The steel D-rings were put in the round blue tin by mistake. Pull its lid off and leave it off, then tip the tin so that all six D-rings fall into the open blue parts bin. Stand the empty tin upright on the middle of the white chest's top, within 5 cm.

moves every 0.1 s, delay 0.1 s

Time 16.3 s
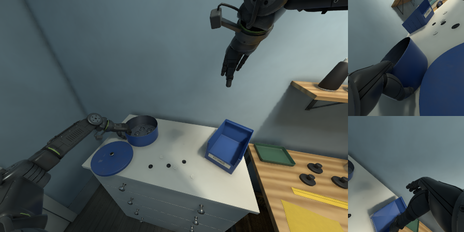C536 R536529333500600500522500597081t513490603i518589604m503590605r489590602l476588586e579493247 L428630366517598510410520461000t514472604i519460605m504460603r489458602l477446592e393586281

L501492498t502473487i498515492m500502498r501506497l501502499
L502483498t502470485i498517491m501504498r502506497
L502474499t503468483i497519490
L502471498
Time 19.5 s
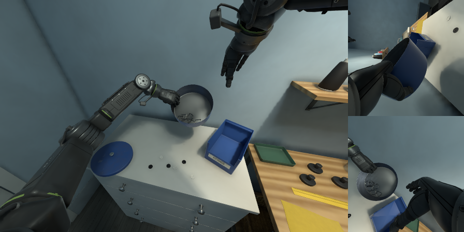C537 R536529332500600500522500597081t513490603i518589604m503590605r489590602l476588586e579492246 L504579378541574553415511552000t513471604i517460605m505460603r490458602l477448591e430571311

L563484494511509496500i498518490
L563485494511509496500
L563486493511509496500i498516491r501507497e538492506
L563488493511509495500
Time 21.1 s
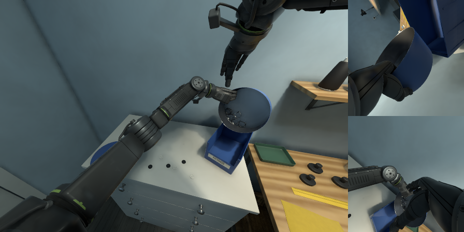C537 R535529332500600500522500597081t513490603i518589604m503590605r489590602l476588586e578492246 L565567375572524565437484576000t511472604i518463604m502460603r489454603l477447591e475567310

hold
L502499499501500498500
L506500502507500495500t506467483
L509500503513500492500m500504497
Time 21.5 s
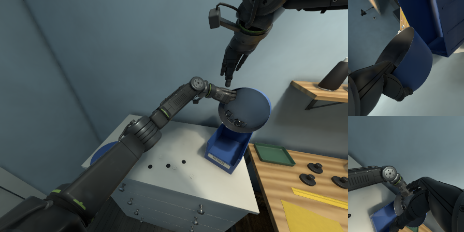C536 R535529332500600500522500597081t513490603i518589604m503590605r489590602l476588586e578492246 L566567376572522565437484576000t511472604i518463604m504460603r489454603l477447591e475567310

L510501503517499490500t507467483i498511495l499501500e495516500
L507499501518498490500e486518500
L502497496518497490500e479522502
L495495491518496490500l499502500
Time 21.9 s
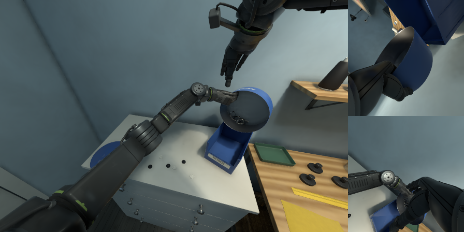C537 R535529332500600500522500597081t513490603i518589604m503590605r489590602l476588586e578492246 L568566377573500569434476571000t511472604i517463604m503459603r489454603l477447591e475571309

L491492486518495490500
L488491483518494491500
L487491482518494491500r502511494l499502500
L486492480518493491500
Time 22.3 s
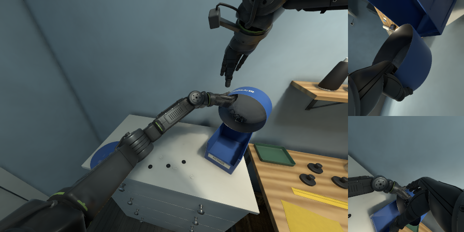C536 R535529332500600500522500597081t513490603i518589604m503590605r489590602l476588586e579492246 L564563373566474570425467558000t511472604i517463604m503459603r489454603l476448591e465583309

L484493479518493491500
L484494477518493492500
L485495477516493492500t507467483i499510495r501509495l500502500
L489496481512495494500
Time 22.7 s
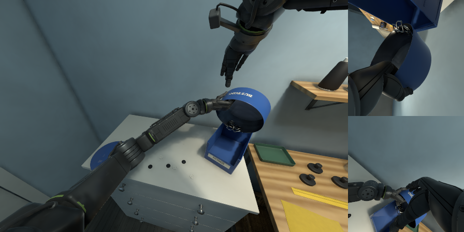C536 R535529332500600500522500597081t513490603i518589604m503590605r489590602l476588586e578492246 L559560367558455568419463545000t512472604i517463604m503459603r490455602l476449592e459590307

L494497487507497496500
Li499512494m501506498l500502500
hold
hold
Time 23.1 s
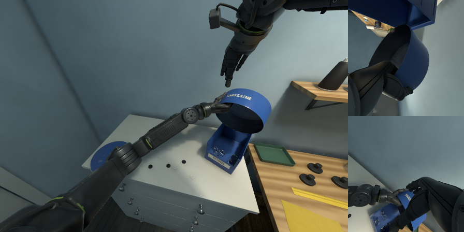C536 R535529332500600500522500597081t513490603i518589604m503590605r489590602l476588586e579492247 L556559363553447566416463539000t512472604i517462604m502459603r489455602l476450592e455595305

hold
Li498511494m502506496r501508496l500502499
hold
hold
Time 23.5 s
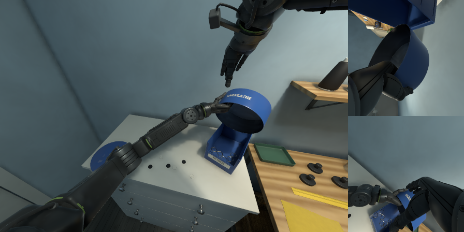C536 R535529332500600500522500597081t513490603i518589604m503590605r489590602l476588586e579492246 L556559363554447566416463539000t513471604i517461604m504459603r489455602l476451591e455595305

hold
Li499514493m500506496l500501500
L501498496
hold
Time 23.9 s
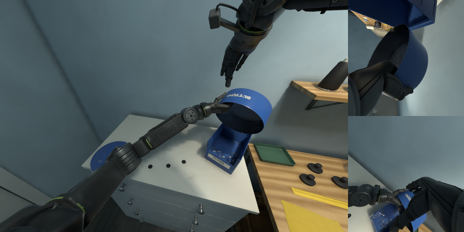C536 R535529332500600500522500597081t513490603i518589604m503590605r489590602l476588586e578492246 L556559363554447566416463539000t513471604i517461604m505460602r489455602l476451591e455595305

hold
hold
L499500499493501502500
L497501503487502504500e482486508
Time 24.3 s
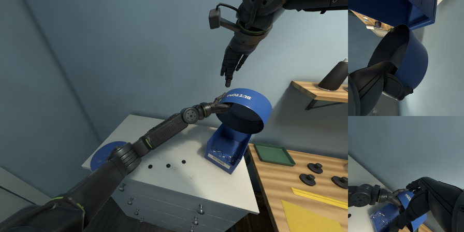C536 R535529332500600500522500597081t513490603i518589604m503590605r489590602l476588586e579492246 L556559363554447566416463539000t513471604i517461604m506460602r489455602l476451591e455595305

L493503507482502506500
L489504508480502506500l501502499
L485506507479502507500
L482508505478502507500
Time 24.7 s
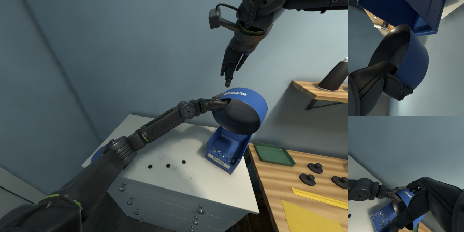C536 R535529332500600500522500597081t513490603i518589604m503590605r489590602l476588586e579492246 L553561367559466573420466549000t513471604i517461604m506460602r489455602l477451591e451589308

L479509504478502507500
L476509504478502507500
L473507504479502506500
L472505504479501506500
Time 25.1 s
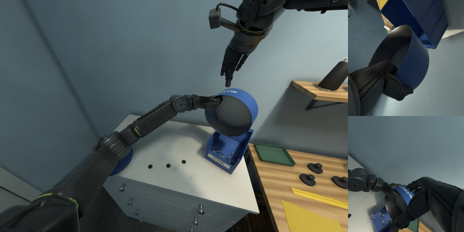C536 R535529332500600500522500597081t513490603i518589604m503590605r489590602l476588586e579492246 L545565369563491577424473559000t513471604i517461604m506460602r489455602l477451591e445585310

L470504503478501506500t507468483i499512494l500501500
L469503503478500507500
L467503503478499507500
L466504503478498507500
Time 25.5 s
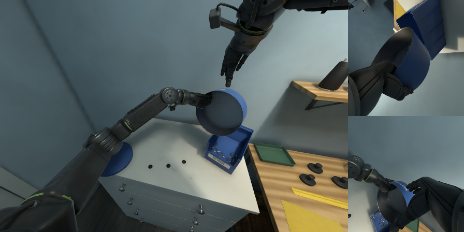C536 R535529332500600500522500597081t513490603i518589604m503590605r489590602l476588586e579492246 L532568371563519576426483565000t513471604i518461604m506460602r489455602l478450592e437579311

L465505503478498506500i498511495
L465507502478497506500
L464509502479496506500e477490497
L464511501479496505500
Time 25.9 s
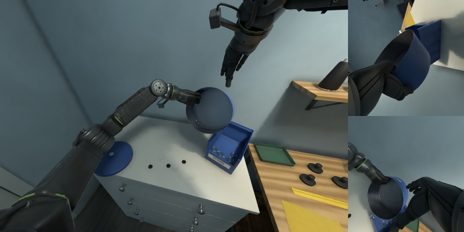C536 R535529332500600500522500597081t513490603i518589604m503590605r489590602l476588586e579492246 L519572372557543570425494566000t513471604i518461604m506460602r489455602l478450592e431576311

L464514500479495505500
L463516499478494505500
L464520498478493505500
L465523497479493505500
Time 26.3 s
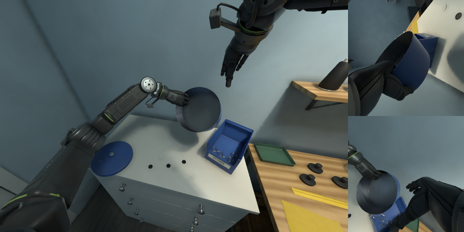C536 R535529332500600500522500597081t513490603i518589604m503590605r489590602l476588586e579492246 L508577373551561561421504561000t514471604i518461604m506460602r489455602l478450592e426574309

L466527495479492504500
L467531494479491504500
L469533492479491504500
L470534491480491503500e480506489
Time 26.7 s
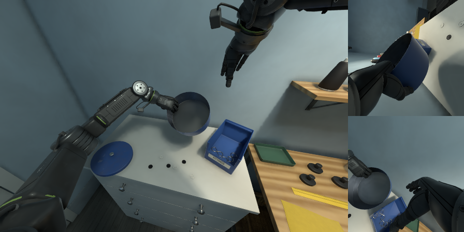C536 R535529332500600500522500597081t513490603i518589604m503590605r489590602l476588586e579492246 L495588371541577548415514551000t514471604i518461605m506460602r489456601l477451591e420575307

L470535490480490503500
L470537489480490502500i498513493m499506497l500502499
L472538487480490502500
L475538486480490502500
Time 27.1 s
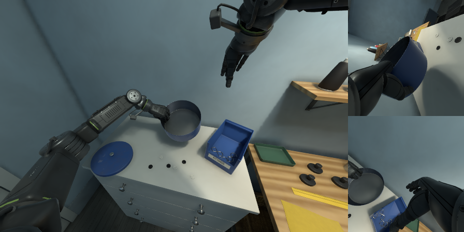C536 R536529332500600500522500597081t513490603i518589604m503590605r489590602l476588586e579492246 L484601368533589532409521536000t515471604i518460605m506461602r489458601l477452591e414578303

L480539484481489502500t503469483m498507496r501505498
L485540483481489502500t502470484i497516493r501503499l501500500
L490541482481489501500
L494540483482490500500i497517492m499504498
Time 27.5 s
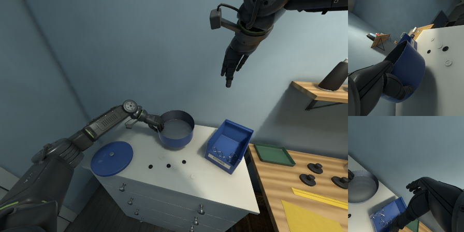C536 R536529332500600500522500597081t513490603i518589604m503590605r489590602l476588586e579493246 L476616362527595515405524518000t516470604i519458605m505461602r490459600l478453590e410582299

L497535487487492500500e496510493
L499528492
L500521496t501470484m500502499l500499500
L501516497
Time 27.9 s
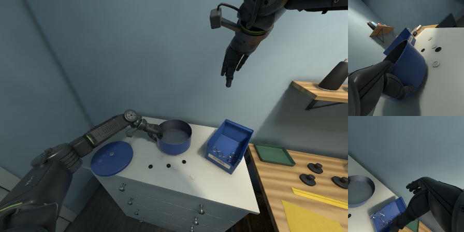C536 R536529332500600500522500597081t513490603i518589604m503590605r489590602l476588586e579492246 L475628358526597503403525506000t516470604i518459605m504461603r490459600l478453590e408586296

L501509497500500499500
hold
L501503498
hold
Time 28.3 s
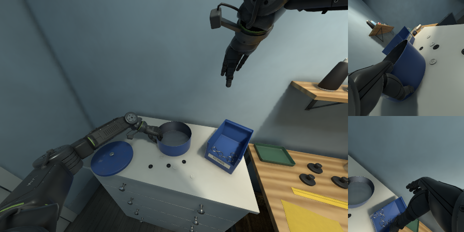C536 R536529333500600500522500597081t513490603i518589604m503590605r489590602l476588586e579493247 L475630359526597503404526506000t516470604i518459605m503460603r490459601l478452590e409587296

hold
L501499499
Lt500470484m500503498r500502499l499499500
hold
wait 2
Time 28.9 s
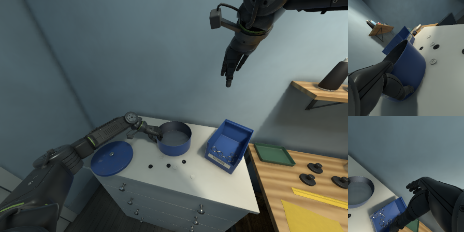C536 R536529333500600500522500597081t513490603i518589604m503590605r489590602l476588586e579493247 L475630359526597503403526506000t515470604i518459605m503460603r490459601l478451590e409587296

hold
L501499498
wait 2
L501500498500500500500t499477490i498513494m501502499
Lt499492497i499505498m500501499r500501500
Lt500501500i500499500m500499500r500499500
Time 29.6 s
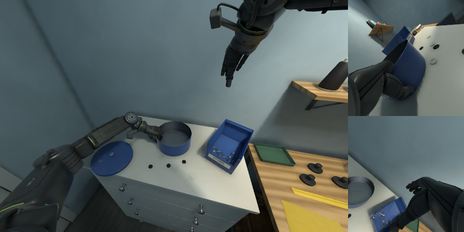C536 R536529332500600500522500597081t513490603i518589604m503590605r489590602l476588586e579493246 L475630359525597503403525506000t515471604i518458605m503460603r490459601l477451590e409587296

Lt500501500r500498500l500498500
L501500498t500501499i500498500m500498500r500497500l500497500
Lt500501499i500497500m499497500r500497500l500497500
Lt499504500i500491501m499492501r500493500l499495501
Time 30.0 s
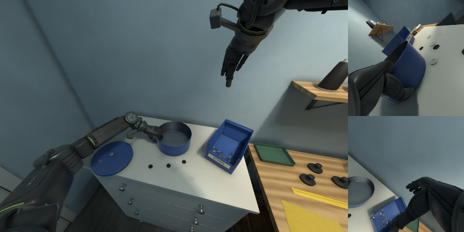C536 R536529332500600500522500597081t513490603i518589604m503590605r489590602l476588586e579493247 L475630359525597502403525506003t515474604i518457605m503459603r490456601l477449590e409587296

Lt498510500i500484500m500488501r500489501l500488501
Lt498514501i500479499m500483502r500487501l499483501
Lt498516501i500481499m501481502r500484501l500480500
Lt499515500i500484500m501481501r500482501l500484498
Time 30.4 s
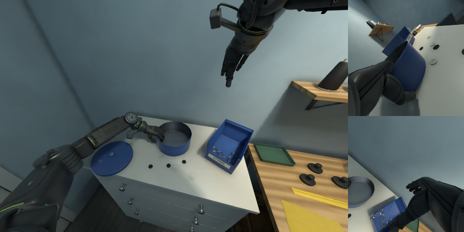C536 R536529332500600500522500597081t513490603i518589604m503590605r489590602l476588586e579493247 L475630359526597502404526506031t514485604i518438605m502443605r490444602l476433592e409587296

Lt499509500m501487500r500485500l501492498
Lt500503500i500496500
Lm500497500
hold
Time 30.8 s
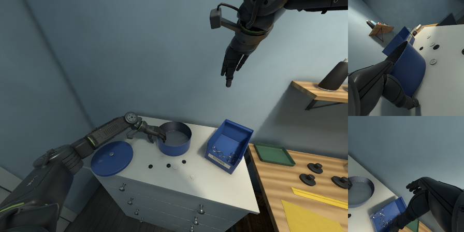C536 R536529332500600500522500597081t513490603i518589604m503590605r489590602l476588586e579493247 L475630359526597503404526506056t513496605i518426605m503427605r490426602l478424591e409587296

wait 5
L501499498
L501492498
L501483498
L502469498l499499500
L501458498l499500500
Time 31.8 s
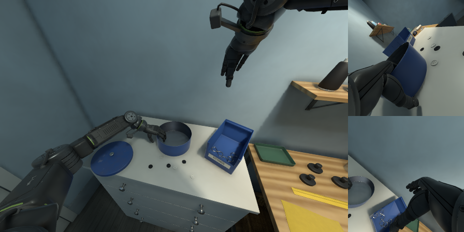C536 R536529332500600500522500597081t513490603i518589604m503590605r489590602l476588586e579493247 L475626358526597503404526506056t513495605i518426605m503426605r490426602l478424591e408585296

L501450498l499501500
L499448498
L493447499
L485449500e488474499
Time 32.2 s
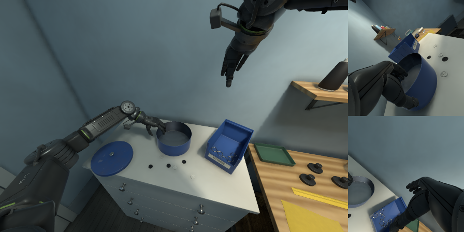C536 R536529332500600500522500597081t513490603i518589604m503590605r489590602l476588586e579493247 L475612358526597503403525506056t513495605i518426605m503426605r490426602l477425591e407581297

L480455500e485471496
L479463499e485471495
L486477499e490481496
L494489499500500500500
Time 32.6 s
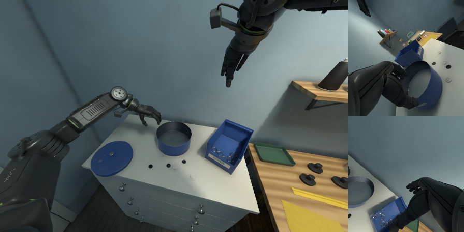C536 R536529332500600500522500597081t513490603i518589604m503590605r489590602l476588586e579493247 L468595359526597503403526506056t513495605i518426605m503426605r490426602l476425591e403571297

hold
L501500499
hold
hold
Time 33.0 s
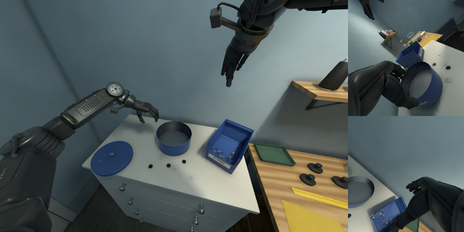C536 R536528333500600500522500597081t513490603i518589604m503590605r489590602l476588586e579493247 L467592359526597503404526506056t513495605i518426605m503426605r490426602l476425591e402568297

hold
hold
L501501499
hold
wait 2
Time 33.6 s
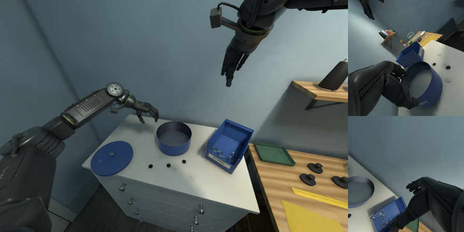C536 R536528332500600500522500597081t513490603i518589604m503590605r489590602l476588586e579493247 L467592359526597503404526506056t513495605i518426605m503426605r490426602l476425591e402568297

L501500498
hold
hold
hold
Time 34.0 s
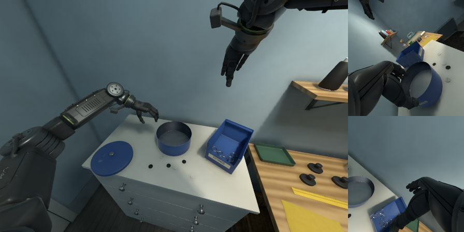C536 R536528332500600500522500597081t513490603i518589604m503590605r489590602l476588586e579493247 L466592359526597503404526506056t513495605i518426605m503426605r490426602l476425591e402568297

hold
hold
